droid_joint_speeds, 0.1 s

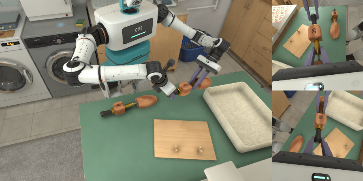R joints 97 39 -92 97 -68 66 -32, 482 -50 1011, 2 49 -87, 100 -4 0, 30. L joints 50 40 -36 97 -87 88 -50, 488 117 978, 2 -67 -75, -100 2 -5, 24. Torso joints 370. Base. Camera 851 -545 1687, -54 41 -74, 60 80 0

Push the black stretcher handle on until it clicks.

[0.05, 0.16, -0.05, 0.03, 0.09, 0.03, -0.14, 1.00, -0.01, 0.00, 0.00, -0.01, 0.00, -0.01, -0.02, 1.00, 0.004, 0.000, 0.000, 0.00]
